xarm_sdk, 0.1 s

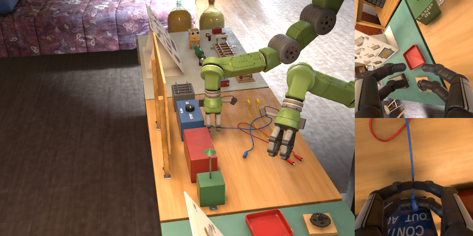R 591 -39 29, 0 -1 -100, 15 99 -1, 0, tips 18 -7 132, 18 6 132, -18 11 129, -18 -11 129. L 475 381 171, 38 48 -79, -41 -68 -61, 28, tips 18 22 131, 18 -22 131, -18 -22 131, -18 22 131. Base. Camera 853 1419 970, -7 -85 -51, -99 12 -5
right.set_servo_cartesian([591.4, -38.8, 29.2, -179.7, 0.2, 171.3])
right.set_gripper_position(0)
right.move_thumb(18.4, -7.2, 131.9)
right.move_index(18.4, 5.6, 131.5)
right.move_middle(-18.4, 11.0, 129.1)
right.move_ring(-18.4, -11.2, 129.0)
left.set_servo_cartesian([475.4, 380.6, 170.9, -142.2, -3.6, -33.6])
left.set_gripper_position(189)
left.move_thumb(18.4, 21.8, 131.0)
left.move_index(18.4, -22.2, 130.8)
left.move_middle(-18.4, -22.2, 130.8)
left.move_ring(-18.4, 22.2, 130.8)
base.move(0.0, 0.0, 0.0)

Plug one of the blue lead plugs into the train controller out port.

right.set_servo_cartesian([590.5, -39.4, 27.8, -179.7, 0.1, 171.2])
right.set_gripper_position(108)
right.move_thumb(18.4, -20.2, 130.9)
right.move_index(18.4, 20.6, 130.5)
right.move_middle(-18.4, 21.0, 130.1)
right.move_ring(-18.4, -20.2, 130.0)
left.set_servo_cartesian([475.6, 380.4, 170.9, -142.3, -3.6, -33.6])
left.set_gripper_position(188)
left.move_thumb(18.4, 22.5, 130.9)
left.move_index(18.4, -22.7, 130.8)
left.move_middle(-18.4, -22.7, 130.8)
left.move_ring(-18.4, 22.7, 130.8)
base.move(-0.1, 0.0, 0.0)
